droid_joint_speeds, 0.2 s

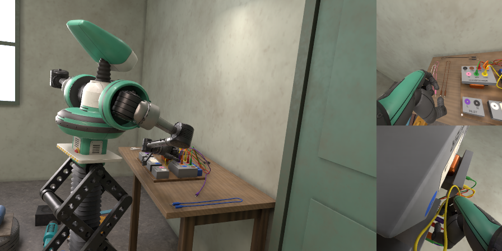R joints 70 11 -108 94 -8 -90 31, 511 11 78, 67 -65 -35, 69 72 -3, 10, tips 18 29 107, 18 65 108, 7 44 74, -10 40 65, -22 39 59. L joints 53 105 -46 126 86 -50 51, 429 355 273, 7 -29 -95, -97 -25 0, 10, tips 17 -29 106, 18 -65 108, 7 -43 74, -10 -40 66, -21 -39 60. Torso joints 308. Base. Camera -547 -1259 545, 64 75 -16, 76 -64 9

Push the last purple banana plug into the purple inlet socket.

[0.06, 0.06, 0.13, 0.30, 0.20, -0.13, -0.19, 0.93, 0.000, -0.009, -0.001, 0.001, 0.005, -0.003, -0.005, 0.000, -0.001, 0.000, 0.000, 0.007, 0.004, 0.000, 0.000, 0.00, 0.01, 0.00, 0.01, 0.00, 0.00, 0.01, 0.90, 0.000, 0.000, 0.000, 0.000, 0.000, 0.000, 0.000, 0.000, 0.000, 0.000, 0.000, 0.000, 0.000, 0.000, 0.000, 0.000, 0.000, 0.000, 0.00]
